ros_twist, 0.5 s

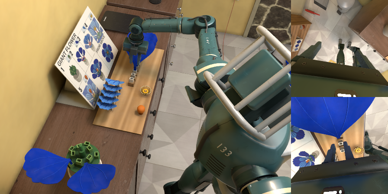R 222 -661 116, 3 4 -100, -90 43 -1, 26. L 407 235 297, 0 0 -100, 0 -100 0, 110. Base. Camera 467 447 1242, -17 -61 -78, -98 21 5

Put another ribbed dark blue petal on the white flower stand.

right_twist: {linear: {x: 0.003, y: 0.001, z: -0.052}, angular: {x: 0.00, y: 0.00, z: 0.00}}
right_gripper: {position: 0.026}
left_twist: {linear: {x: 0.000, y: 0.000, z: 0.000}, angular: {x: 0.00, y: 0.00, z: 0.00}}
left_gripper: {position: 0.110}
cmd_vel: {linear: {x: 0.000, y: 0.000}, angular: {z: 0.000}}
